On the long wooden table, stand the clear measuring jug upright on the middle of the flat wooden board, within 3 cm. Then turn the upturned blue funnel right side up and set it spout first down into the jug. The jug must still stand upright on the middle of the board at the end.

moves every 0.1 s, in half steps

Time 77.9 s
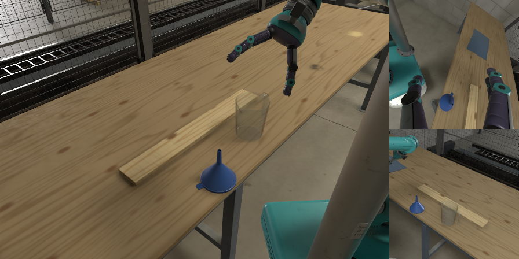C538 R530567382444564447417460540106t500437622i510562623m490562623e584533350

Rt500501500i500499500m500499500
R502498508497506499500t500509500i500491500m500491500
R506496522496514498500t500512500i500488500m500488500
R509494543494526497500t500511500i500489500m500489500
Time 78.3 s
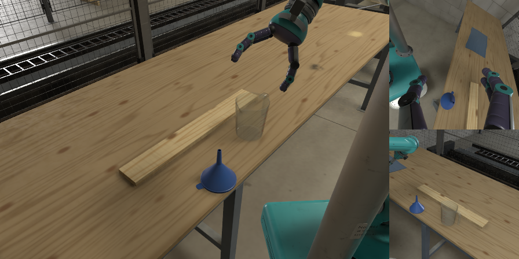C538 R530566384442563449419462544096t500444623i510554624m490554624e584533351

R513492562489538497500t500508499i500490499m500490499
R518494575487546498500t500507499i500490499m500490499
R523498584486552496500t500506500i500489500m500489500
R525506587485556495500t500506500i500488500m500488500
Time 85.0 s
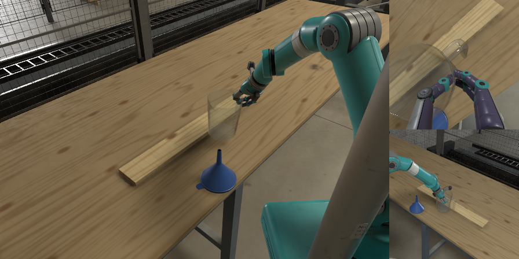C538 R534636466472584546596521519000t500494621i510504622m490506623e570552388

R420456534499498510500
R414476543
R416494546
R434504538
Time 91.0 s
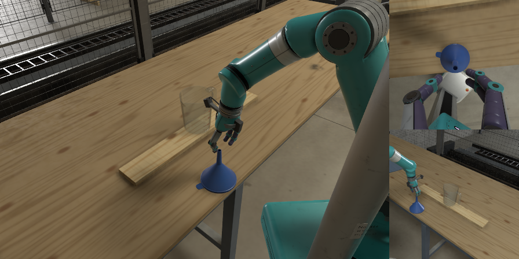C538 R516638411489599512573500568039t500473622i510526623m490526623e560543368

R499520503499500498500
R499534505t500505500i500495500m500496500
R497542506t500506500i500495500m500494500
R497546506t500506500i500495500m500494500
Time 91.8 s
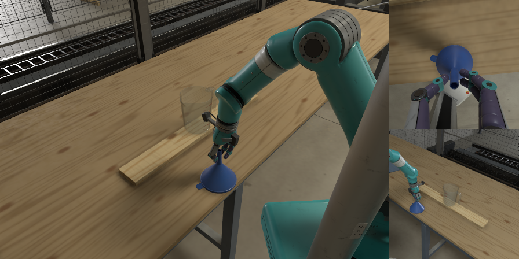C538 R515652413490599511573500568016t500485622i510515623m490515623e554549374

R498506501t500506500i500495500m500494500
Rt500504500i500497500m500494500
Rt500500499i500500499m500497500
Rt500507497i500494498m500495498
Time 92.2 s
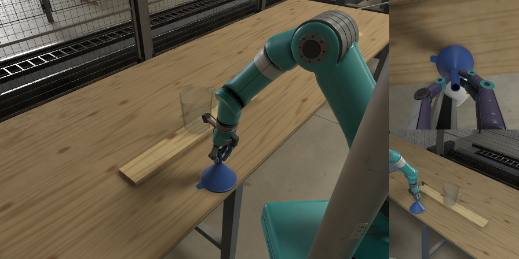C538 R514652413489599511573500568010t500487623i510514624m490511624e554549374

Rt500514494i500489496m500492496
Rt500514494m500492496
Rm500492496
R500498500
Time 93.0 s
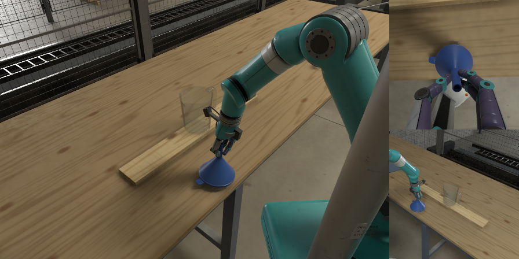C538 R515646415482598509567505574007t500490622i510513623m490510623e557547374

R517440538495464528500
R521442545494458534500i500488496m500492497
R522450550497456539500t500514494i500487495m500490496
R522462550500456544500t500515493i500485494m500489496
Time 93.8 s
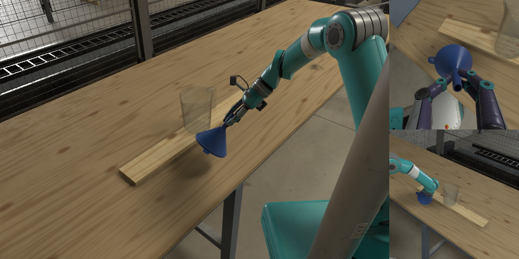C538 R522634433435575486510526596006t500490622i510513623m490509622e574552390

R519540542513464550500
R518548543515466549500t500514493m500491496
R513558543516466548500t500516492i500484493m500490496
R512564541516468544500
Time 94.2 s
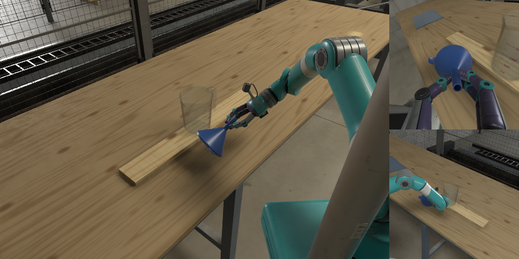C538 R526645442417548472474512596006t500490622i510513623m490509622e579572407

R518564536514476536500
R527562531512482525500
R533558525510490513500
R536556523506494503500t500514494i500485494m500491497
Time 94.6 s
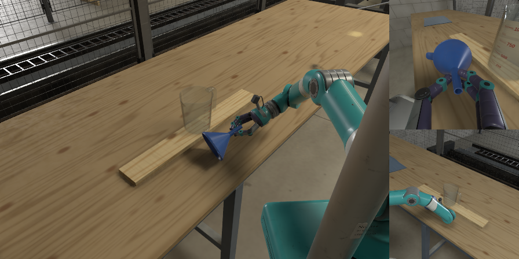C538 R532657448414537465462501593006t500490622i510513623m490509623e583595415

R535552517504498495500t500515493m500491496
R530550513503500494500i500484493m500490495
R522544510503502494500t500516492i500485494
R518538508502500492500
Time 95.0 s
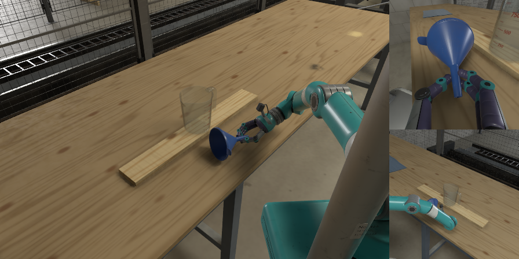C538 R537667451416541465462500592007t500490622i510513622m490509623e586607416

R512528505503500494500
R506520503t500514494i500487496m500491496
R504512502502500496500t500515493i500486496m500490495
Rt500516492i500485495m500488494
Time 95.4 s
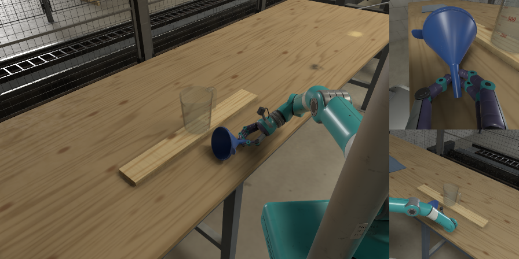C538 R539670451417543465461500592008t500490622i510514623m490510624e587611416

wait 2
Rt500508497i500492498m500494497
Rt500500501i500499500m500501500
Rt500498500i500501500m500502500
Rt500497500i500502500m500503500
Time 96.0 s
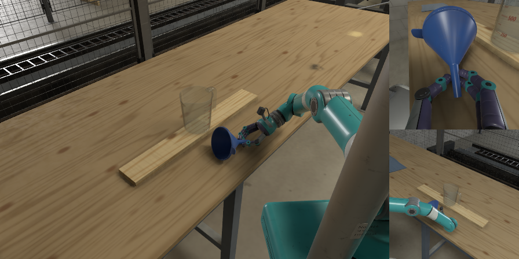C538 R539670451417544465461500592011t500488623i510515623m490512625e587610416

Rt500497499i500504500m500503499
Rt500492499i500508500m500509499
Rm500508499
Rt500495500i500503500m500505499
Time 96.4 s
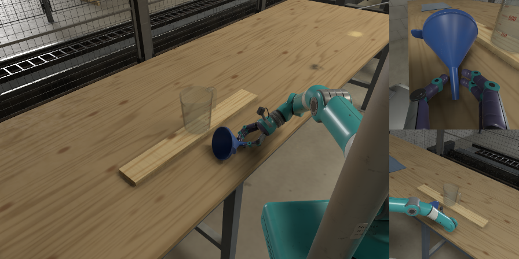C538 R539670451417544465461500592024t500481622i510521623m490518624e586610416

Ri500499500
hold
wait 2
R506488503t500493500i500507500m500507500
R510476506502500499500
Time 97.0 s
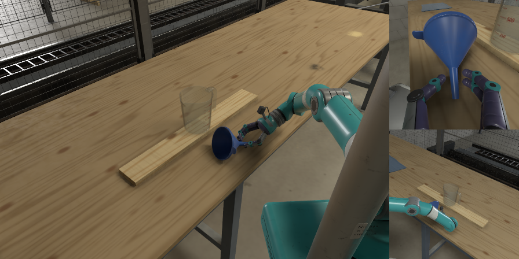C538 R540669452417544465461500592032t500476622i510523623m490523623e587609416

R509466508511496496500
R503460512523490491500
R497460515531486486500
R490462515538484483500
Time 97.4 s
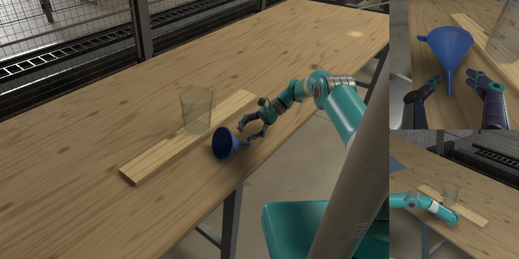C538 R540662455423556468455487588040t500472622i510527623m490527623e586599415

R484464512545482479500
R479464508549482477500
R476466502548484475500
R474466499548484470500
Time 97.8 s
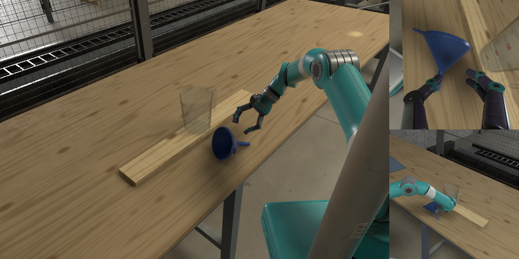C538 R536655456437576482441468574040t500472622i510527623m490527623e580581411

R471466494547486469500
R471468489546488467500
R472470484544488463500
R470470480543488462500
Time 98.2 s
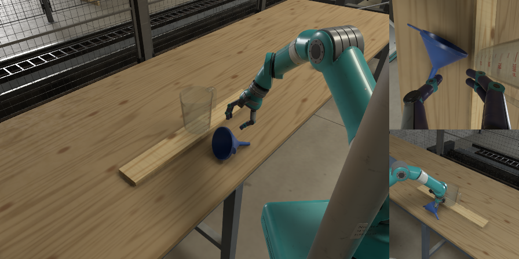C538 R531650454455589502428463559040t500472622i510527623m490527623e571564400

R470472476539490459500
R470474471535490457500
R469476470533490453500
R469478467530490453500
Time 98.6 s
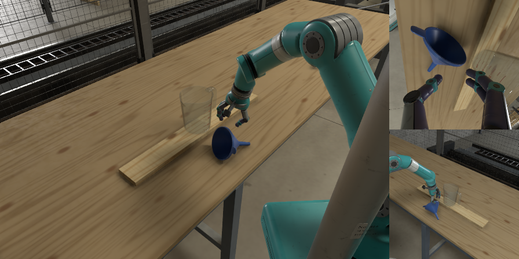C538 R525644448486595526413476542040t500472622i510527623m490527623e562554387

R471482466527488450500
R475486464523488448500
R478492462519488445500
R482496460516486444500
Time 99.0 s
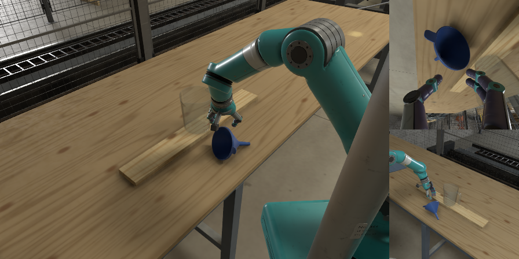C538 R520641442513591540406500533040t500472622i510527623m490527623e551554379

R488502459513484446500
R493508460511482447500
R500514463508480449500
R503516468505480453500
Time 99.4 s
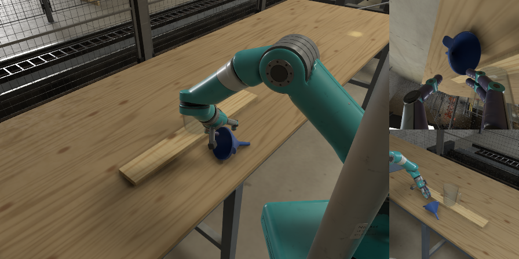C538 R519642433541575551409536520040t500472622i510527623m490527623e541559375

R504514475502486464500
R504512484502490476500
R502508492501494486500
R502504496500498493500
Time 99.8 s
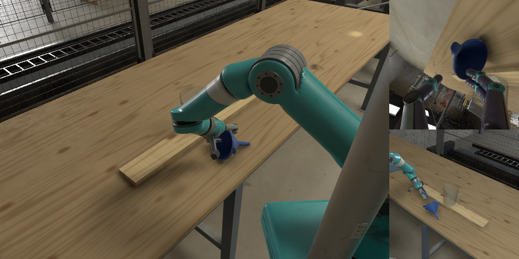C538 R520644430549567555415550515040t500472622i510527623m490527623e536563373

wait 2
R500500500
hold
R501502502t500504500i500496500m500496500
R508508507499500503500t500505500m500495500
R515518514499500505500t500505500i500496500
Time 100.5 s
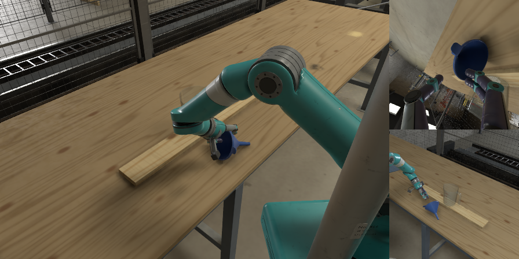C538 R521645430549567555415550515035t500475622i510525623m490525623e536564373

R524528521497500506500t500505500i500496500m500495500
R526534524499500505500t500505500i500496500m500495500
R522530522500500504500t500505500i500496500
R516524516499500503500t500505500i500496500m500495500
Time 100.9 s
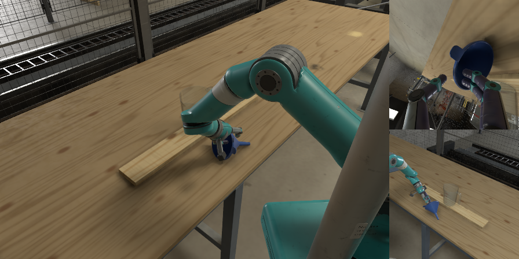C538 R525651435546570555413547514025t500481622i510520623m490519623e537565377

R510514510t500505500i500496500m500496500
R506506506t500505500i500496500m500496500
Rt500505500i500496500m500496500
Rt500505500i500496500m500496500
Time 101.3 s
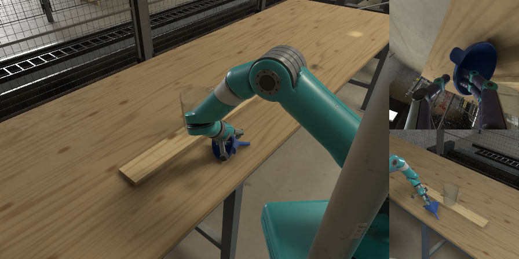C538 R527653436546570554413546514016t500486622i510517623m490515623e537566379

Rt500505500i500496500m500496500
Rt500505500i500496500m500495500
R500500500t500505500i500496500m500495500
Rt500505500i500496500m500495500
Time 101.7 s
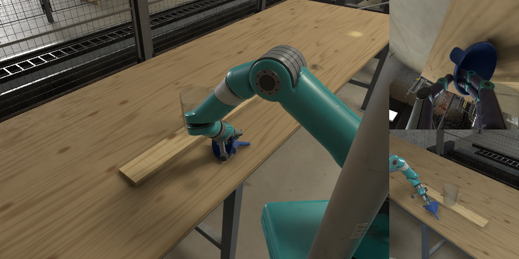C538 R527653436546570554413546514004t500492622i510512623m490510623e537566378

Rt500504500i500496500m500495500
Rt500500499i500496501m500500499
R500498500t500506497i500497499m500495498
R500486500499500503500t500515491i500490495m500489494
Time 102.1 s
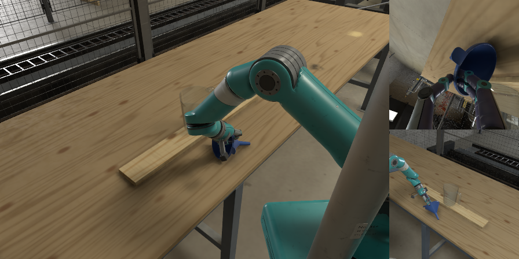C538 R527653436546570554413546514001t500493622i510509624m490509623e537566378

R500470500500502507500t500523486i500485491m500482491
R501446502500506516500t500523485i500484491m500481490
R502426503500512528500t500521486i500485492
R501408506499516538500t500521487
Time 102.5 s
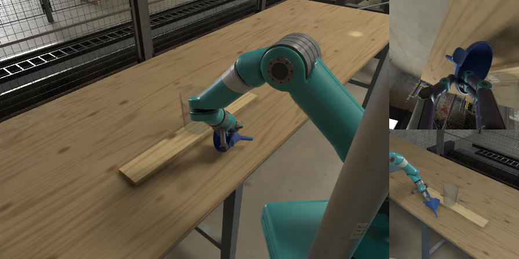C538 R527645437542574553409539517000t500496621i510508622m490508623e543558376

R500398507496518546500
R495394512497518550500
R494394517498518552500
R489398525498520552500
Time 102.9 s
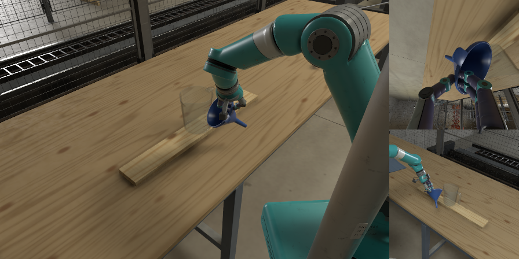C538 R525622439518586547404504529000t500496621i510508622m490508623e558545371

R486400531496520553500
R478408542496520553500
R472420551496520553500
R464440562497520555500
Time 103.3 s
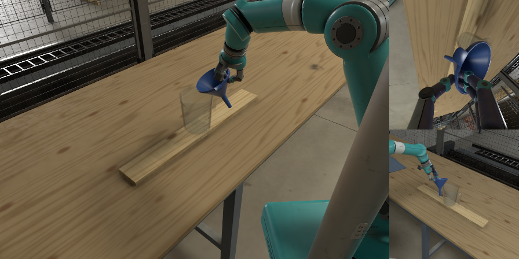C538 R520603447491590544415470543000t500496621i510508622m490508623e565542371

R459462570499518554500
R457488573499518551500
R459510570499516547500
R467520556499512538500
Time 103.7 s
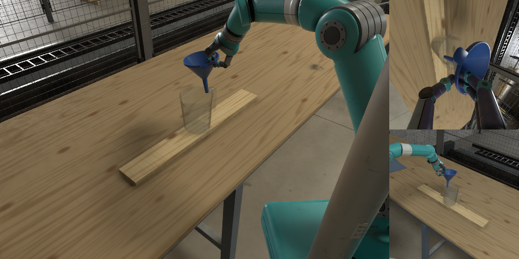C538 R512598459468584545434447553000t500496621i510508622m490508623e565547379

R480520537499510526500
R489514520499506514500
R493510508501502506500
Rt500519488i500484492m500480490
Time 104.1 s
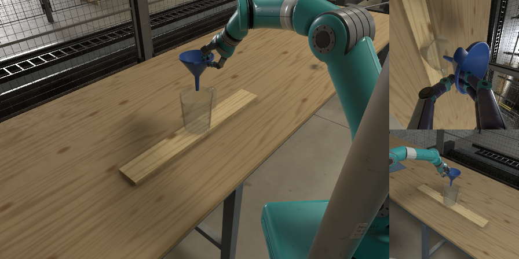C538 R508602467458578546447437557000t500496621i510508622m490508623e564550383

R500502500501500502500
hold
hold
R499512498
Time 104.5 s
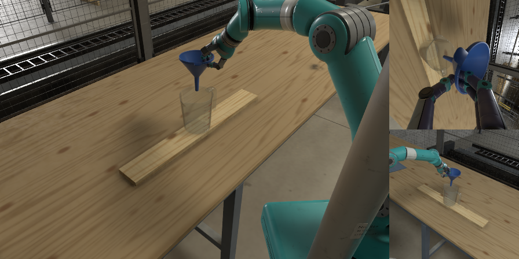C538 R508602467457578546447437557000t500496621i510508622m490508623e564550383

R497528499499500498500
R496546500500500496500
R496560500499500494500
R496570500499500494500
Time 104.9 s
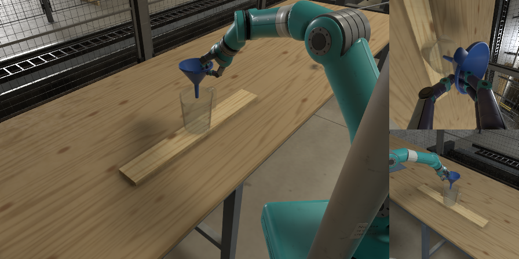C538 R507609467459579546446438557000t500496621i510508622m490508623e563551385

R496576500499500494500
R497574499
R497566499499500498500
R500552500
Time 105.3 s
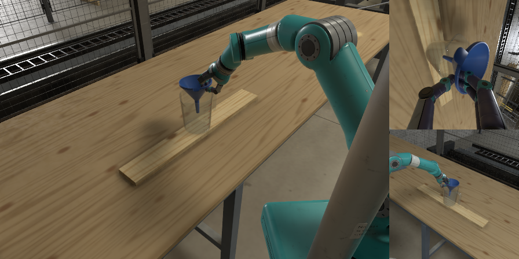C538 R507625467461580545444441558000t500496621i510508622m490508623e560556388

R500538500499500498500
R500524500
R500516500
hold
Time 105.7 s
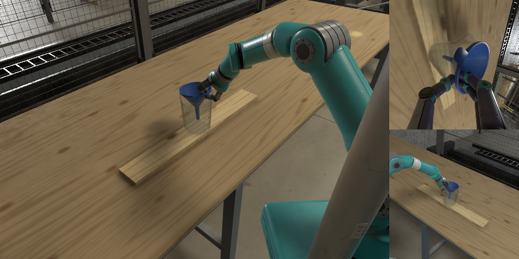C538 R507631467462581545443441558000t500496621i510508622m490508623e559558390

hold
R500500500
hold
hold
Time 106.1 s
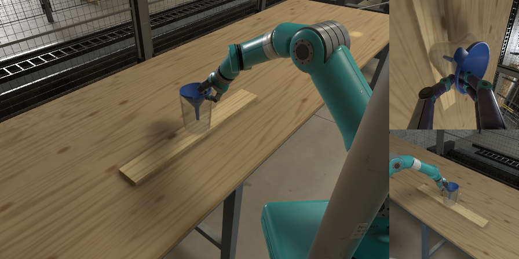C538 R507632467462581545443441558000t500496621i510508622m490508623e559558390

hold
Rt500510495i500491496m500489495
R500500500503500501500t500499500i500499500m500499500
Rt500499500i500501500m500501500
R500498500t500498500i500503500m500503500
R500496500501500502500t500497500i500504500m500504500
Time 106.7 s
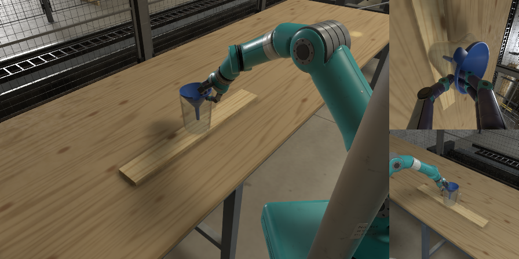C538 R507632467462580546444440557001t500494622i510510623m490510623e559558390

R500492500t500490500i500509500m500508500
R503486498t500481500i500517500m500515499
R506476494t500475501i500523501m500522500
R517462481t500477500i500520500m500520500
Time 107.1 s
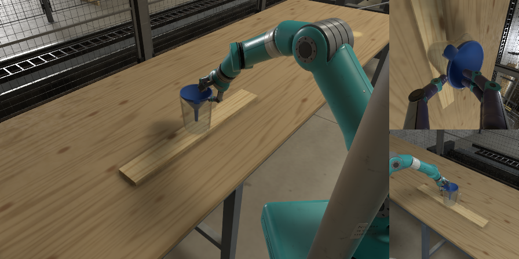C538 R507629466461580546444440557032t500477622i510525623m490523623e560556388

R528448468i500512500
R540438456
R544440452
R538452457t500499500
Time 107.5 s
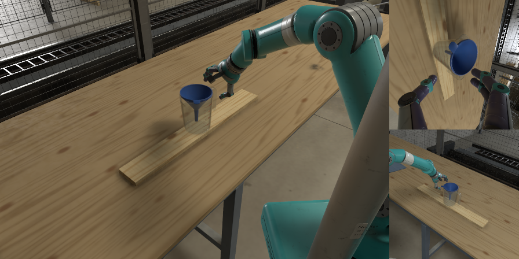C538 R513619459461579547444439557059t500463622i510536623m490536623e566546379

R527466471
R516480484
R507490492
R502498496
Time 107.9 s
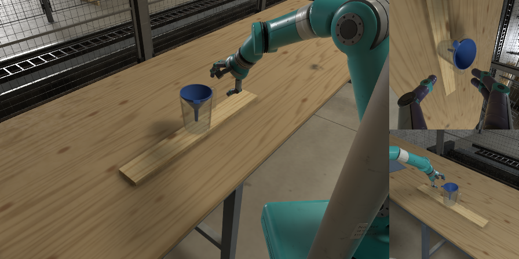C538 R518612454461580546444440557060t500462622i510536623m490536623e569542374

hold
hold
hold
hold
